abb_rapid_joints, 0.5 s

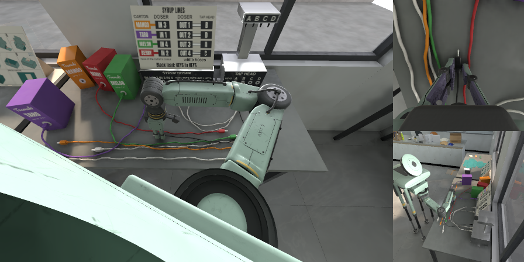R joints 15 89 -86 130 92 -86 5, 447 313 22, -5 13 -99, 93 36 0, 15. Torso joints 604. Base. Head 24 57. Camera 220 29 540, 50 22 -84, 41 -91 0
MoveAbsJ [14.8,89.2,-85.7,130.4,91.6,-85.9,4.6], vmax, fine, tool0;
g_MoveTo 15.5;
Set_torso [603.9];
Set_base [0.0,0.0,0.0];
Set_head [24.0,56.9];

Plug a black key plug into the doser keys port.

g_MoveTo 6.0;
Set_head [24.1,56.8];
